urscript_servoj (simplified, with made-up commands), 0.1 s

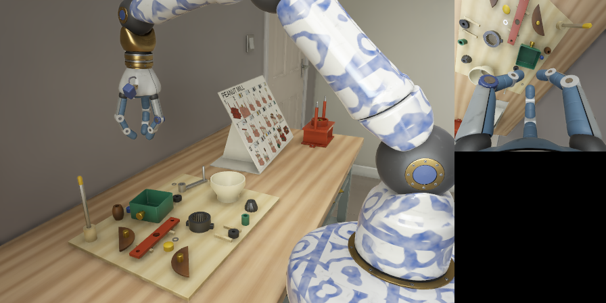R joints -11 35 -21 71 14 72 -9, 617 -10 246, 8 1 -100, 100 0 8, 25, tips 0 -20 146, 18 10 146, -17 10 146. Torso joints 581. Base. Camera 78 539 475, 46 -81 -35, -87 -49 -2
servoj([-0.1991, 0.6071, -0.3684, 1.2405, 0.2365, 1.2582, -0.1630])
rq_move(211)
set_thumb([0.000, -0.020, 0.146])
set_index([0.018, 0.010, 0.146])
set_middle([-0.017, 0.010, 0.146])
set_torso([0.581])
set_base([0.000, 0.000, 0.0000])

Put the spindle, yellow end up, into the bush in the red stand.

servoj([-0.2476, 0.6926, -0.3466, 1.0977, 0.2410, 1.2988, -0.0755])
set_middle([-0.017, 0.010, 0.147])
set_base([0.000, 0.000, -0.0001])
